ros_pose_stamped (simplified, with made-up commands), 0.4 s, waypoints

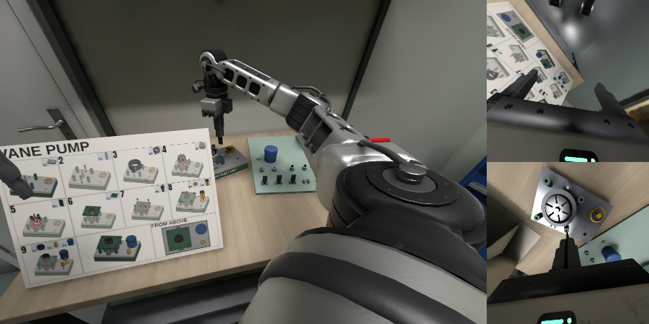R 486 -442 172, 0 0 -100, 28 -96 -1, 3. L 402 39 288, 0 0 -100, 0 100 0, 110. Base. Head -52 36. Camera 94 -69 438, 50 -64 -59, -79 -62 0
right_pose: {position: {x: 0.4863, y: -0.4417, z: 0.1724}, orientation: {x: -0.990, y: -0.144, z: 0.002, w: 0.002}}
right_gripper: {position: 0.0027}
left_pose: {position: {x: 0.4019, y: 0.0389, z: 0.2883}, orientation: {x: 0.000, y: 1.000, z: 0.000, w: 0.001}}
left_gripper: {position: 0.1100}
base: {forward: 0.0000, left: 0.0000, turn_left: 0.000}
head: {pan: -0.908, tilt: 0.629}

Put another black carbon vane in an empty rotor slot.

right_pose: {position: {x: 0.5532, y: -0.4125, z: 0.1490}, orientation: {x: -0.996, y: -0.084, z: -0.001, w: 0.000}}
right_gripper: {position: 0.0000}
left_pose: {position: {x: 0.4019, y: 0.0389, z: 0.2882}, orientation: {x: 0.000, y: 1.000, z: 0.000, w: 0.000}}
head: {pan: -0.907, tilt: 0.629}
